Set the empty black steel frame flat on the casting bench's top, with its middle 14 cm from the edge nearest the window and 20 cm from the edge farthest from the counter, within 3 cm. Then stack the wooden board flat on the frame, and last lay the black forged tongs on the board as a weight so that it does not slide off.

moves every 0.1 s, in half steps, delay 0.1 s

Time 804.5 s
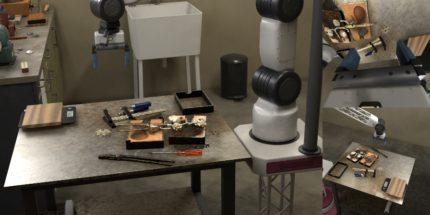C522 R450615649499600497401499487094e578505717

hold
R507504510497502500500
R521512525490506498495
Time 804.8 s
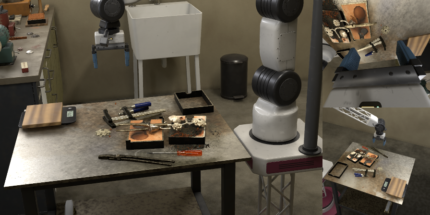C522 R450615650499600497401499487094e579505718

R536520543484510498500
R549528563479514498496
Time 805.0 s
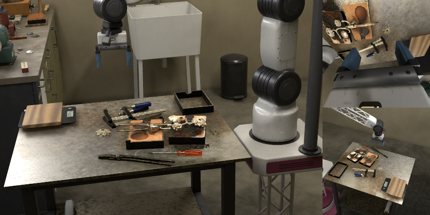C522 R454617654500600491400499491089e583504721

R558532575475520499500
R560532578472524499496
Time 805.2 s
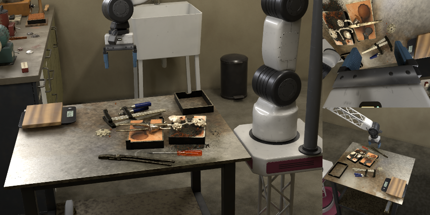C522 R458620660499599484400499496085e586504723

R562534579475524499500
R562534582477526502497
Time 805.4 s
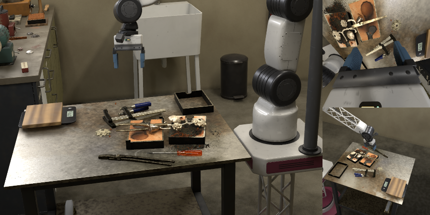C522 R466624671497596472400499507081e599503730

R560534581477528505500
R560534581477530505496
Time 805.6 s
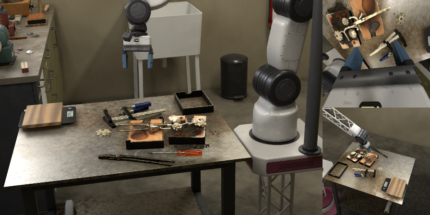C522 R473628679492593465402498518078e608503733

R559534579480532505500
R556534579483534508497
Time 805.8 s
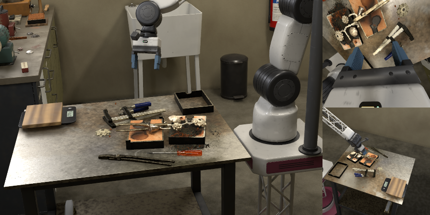C522 R479632688485590459405498530074e617504735

R555532578486534508500
R555530578487534507497
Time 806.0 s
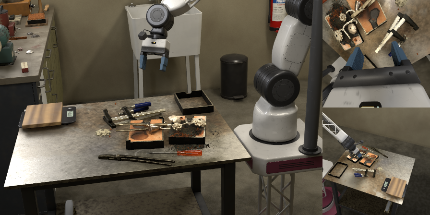C522 R484634694479587456408497539071e621504735

R553530576488536508500
R550530576490536510497
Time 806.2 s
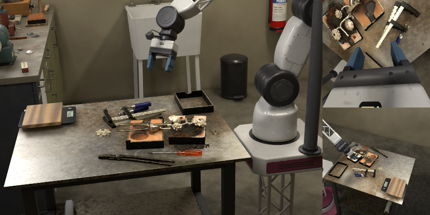C522 R491638705468584455416497554068e635507735

R549532575493536510500
R548530573494538508497
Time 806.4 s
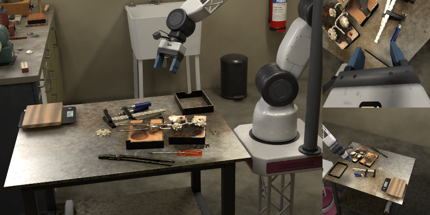C522 R495641711462581456422496562065e639508734

R549530572494538508500
R548528573496538507497
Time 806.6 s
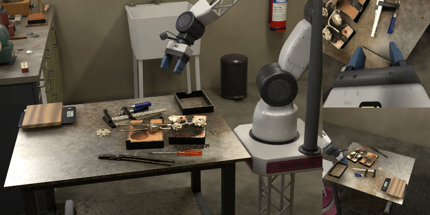C522 R502645721451578461434496575062e651512730

R548532573497538506500
R546538572498538504497
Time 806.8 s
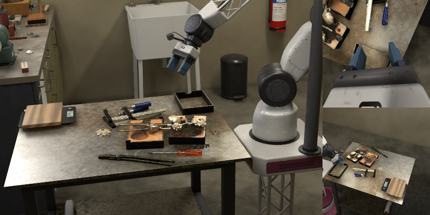C522 R505647727446577466442496582059e654513728

R544544569497538503500
R538552566497538500496
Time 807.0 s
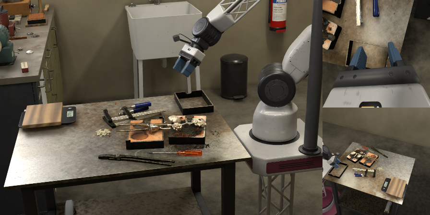C522 R512653736439575475458496590056e661517721

R530560555499536496500e495518480
R520568542500534492500e485522495
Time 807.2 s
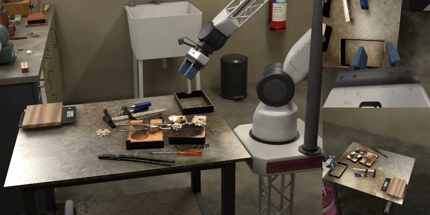C522 R515659742437576482470498595052e660519718

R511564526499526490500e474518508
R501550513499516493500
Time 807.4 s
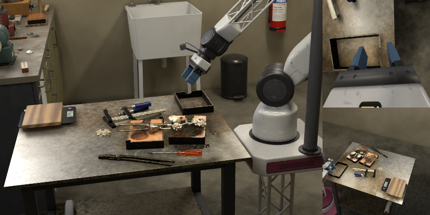C522 R517666745439578488480499598052e658522718

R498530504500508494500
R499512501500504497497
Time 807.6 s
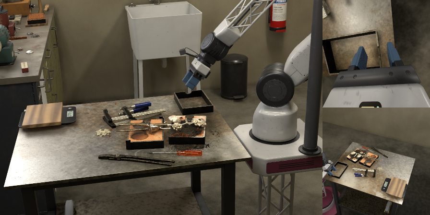C522 R517670746440579490484500599052e655522720

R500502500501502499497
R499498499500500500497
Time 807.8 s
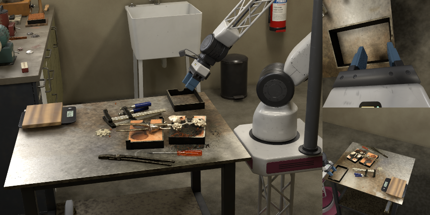C522 R517670746440579491485500599052e654521720

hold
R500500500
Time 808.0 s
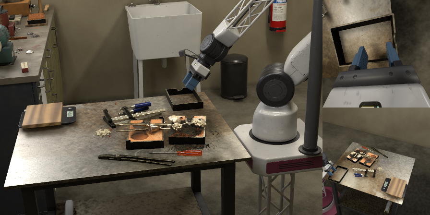C522 R516670746440579490484500599049e654521720

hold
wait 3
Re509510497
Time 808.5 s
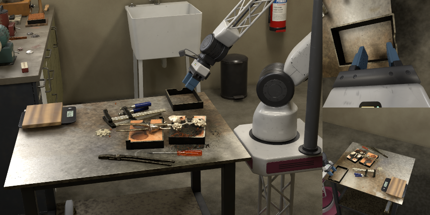C522 R516670746440579490484500599049e654521720

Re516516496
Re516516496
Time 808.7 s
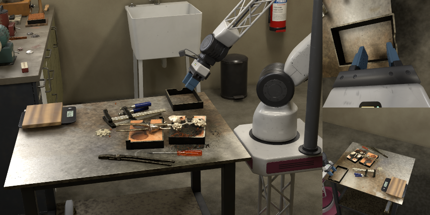C522 R516670746440579490484500599049e656523720

R499500501e511514497
R490500512e496510496
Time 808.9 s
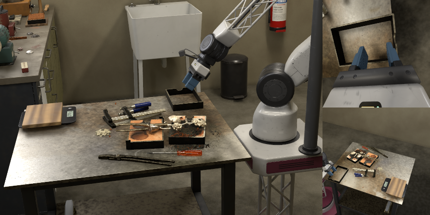C522 R516670746440579490484500599049e657525719

R478500526e475506494
R466500540e456502495
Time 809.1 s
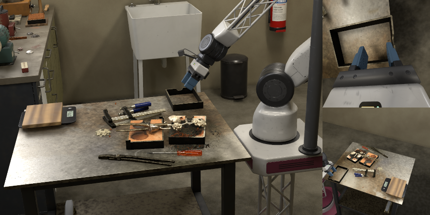C522 R515670748440579490484500599049e656525719

R461500549e452508496
R468500542e466514496
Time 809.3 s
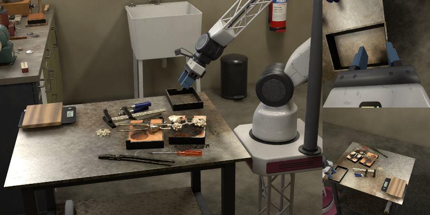C522 R510670754440579490484500599049e649526718

R478500529e480514497
R487500515e492508500
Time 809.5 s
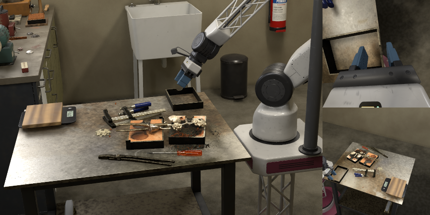C522 R507670757440579490484500599049e647528718

Re497504500
hold
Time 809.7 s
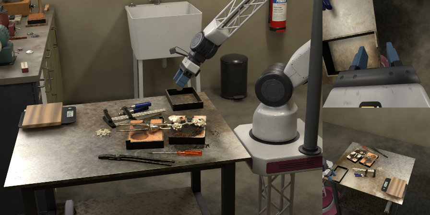C522 R507670758440579490484500599049e646528718

hold
R500500500500502500494
R500504500
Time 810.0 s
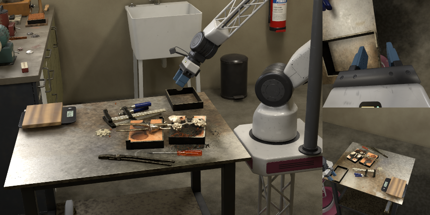C522 R507670758440579490484500599049e646528718

R500508500500500500487
R499510499
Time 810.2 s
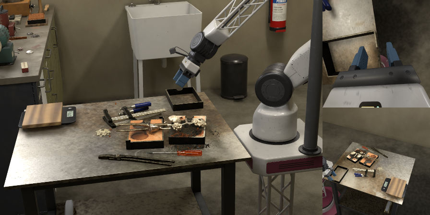C522 R507671758440579491485500599049e646528718

R499510499500500500483
R497512500
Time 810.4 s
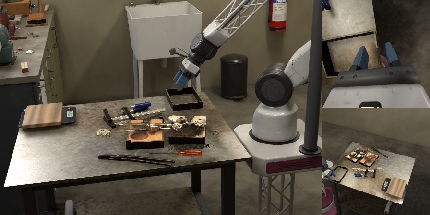C522 R507672758440579490485500599032e645529718

R499512501
R500510500
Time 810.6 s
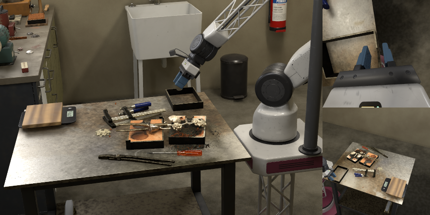C522 R506673758440579491485500599032e645530719

R500510500
R499510499
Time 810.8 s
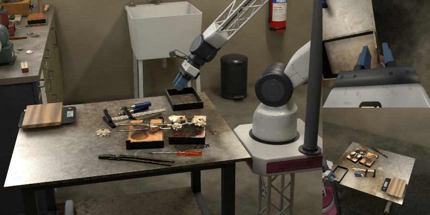C522 R506674758440579490485500599032e644530719

R499510499
R500510500
